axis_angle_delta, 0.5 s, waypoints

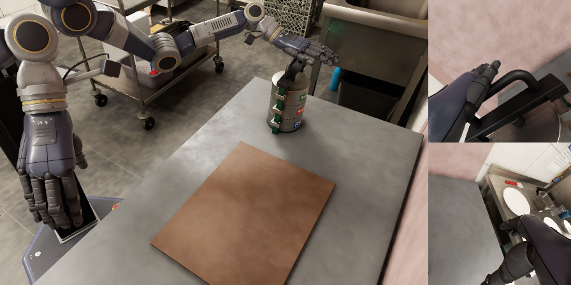R 493 27 315, 0 0 -100, 88 -48 0, 96, tips 15 -12 123, 21 106 124, 4 106 125, -13 107 122, -28 104 102. L 383 758 194, 44 14 -89, -84 -28 -46, 29, tips 56 -104 74, 27 -143 97, 4 -153 102, -18 -145 98, -40 -123 85. Base. Camera 890 1 738, -56 44 -70, 62 78 -1

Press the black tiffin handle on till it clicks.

right position: 0.1 0.3 0.0; rotation: -0.88 0.48 -0.02 0.2
left position: -3.5 -1.0 6.1; rotation: 0.33 -0.94 0.00 7.7; gripper: 3.0; thumb: 0.0 0.0 0.1; index: 0.0 0.0 0.0; middle: 0.0 0.1 0.1; ring: 0.0 0.0 0.0; little: 0.0 0.0 0.0
base: 0.0 0.0 0.0
